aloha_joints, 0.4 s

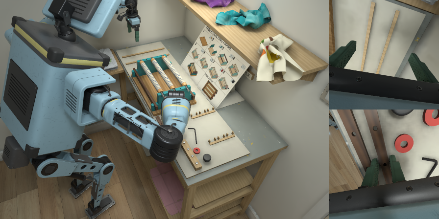R joints 102 86 -89 127 -102 77 -27, 361 -400 23, 0 0 -100, 94 -34 0, 24. L joints 128 30 -94 71 -83 92 -157, 624 216 171, 0 0 -100, 29 96 0, 110. Torso joints 370. Base. Camera -256 -940 992, 50 49 -71, 72 -69 3
[2.235, 0.523, -1.644, 1.232, -1.452, 1.612, -2.734, 1.00, 1.778, 1.498, -1.561, 2.225, -1.776, 1.347, -0.474, 0.22, 0.370, 0.000, 0.000, 0.000]

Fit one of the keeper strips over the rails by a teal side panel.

[2.235, 0.523, -1.644, 1.232, -1.452, 1.612, -2.734, 1.00, 1.781, 1.499, -1.557, 2.226, -1.772, 1.351, -0.475, 0.00, 0.370, 0.000, 0.000, 0.000]
